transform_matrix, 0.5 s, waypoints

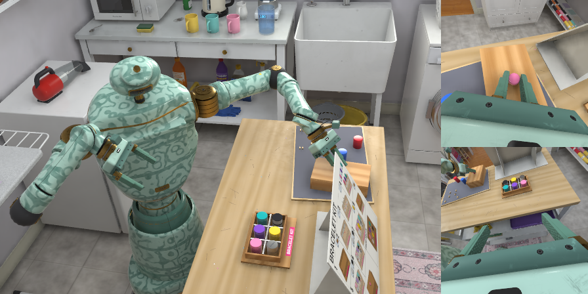R 398 -97 1101, 45 64 -62, 80 -60 -4, 110. L 523 553 944, 68 28 -67, 38 -93 -1, 23. Base. Camera 1510 -268 2013, -74 28 -61, 42 91 -8
right matrix: 0.397 0.797 0.454 0.398 0.472 -0.602 0.644 -0.097 0.787 -0.041 -0.616 1.101; gripper: 0.110
left matrix: 0.628 0.376 0.681 0.523 0.247 -0.926 0.284 0.553 0.738 -0.011 -0.675 0.944; gripper: 0.023
base: 0.000 0.000 0.000

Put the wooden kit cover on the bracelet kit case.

left matrix: 0.632 0.365 0.683 0.522 0.242 -0.931 0.274 0.550 0.736 -0.008 -0.677 0.986; gripper: 0.000
